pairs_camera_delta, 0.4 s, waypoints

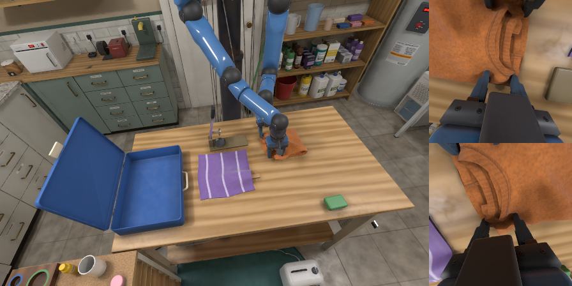R 309 56 1002, 16 64 76, 98 -17 -7, 54. L 286 -48 1092, 18 79 59, -98 17 6, 48. Base. Camera 837, -8 -65 -75

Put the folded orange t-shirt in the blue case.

R: position x=+5 y=+2 z=+3 rotation rx=+0.3 ry=+0.0 rz=+0.0 grip=-11 | L: position x=+6 y=+2 z=+3 rotation rx=+0.2 ry=+0.8 rz=-0.7 grip=-9 | base forward=+0 left=+0 turn_left=+0.0
